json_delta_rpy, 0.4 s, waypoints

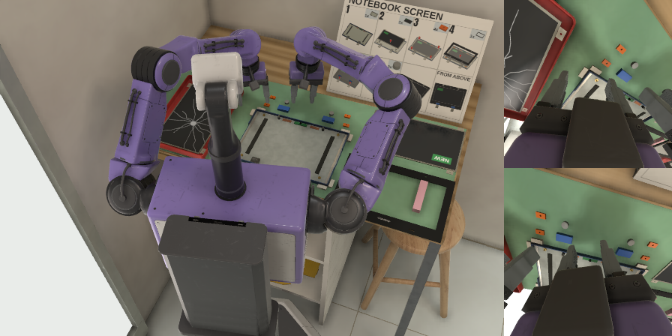R 561 -109 68, -1 9 -100, 18 -98 -9, 44. L 542 38 66, 1 -7 -100, 19 -98 7, 70. Base. Camera -631 -212 1228, 61 14 -78, 16 -99 -6

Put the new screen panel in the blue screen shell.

{"right": {"position": {"x": 35.2, "y": -87.0, "z": -7.0}, "rotation": {"roll": -1.0, "pitch": 0.6, "yaw": 7.7}}, "left": {"position": {"x": -1.0, "y": -58.3, "z": -5.9}, "rotation": {"roll": 0.2, "pitch": 0.1, "yaw": 7.3}}, "base": {"forward": 0.0, "left": 0.0, "turn_left": -0.1}}
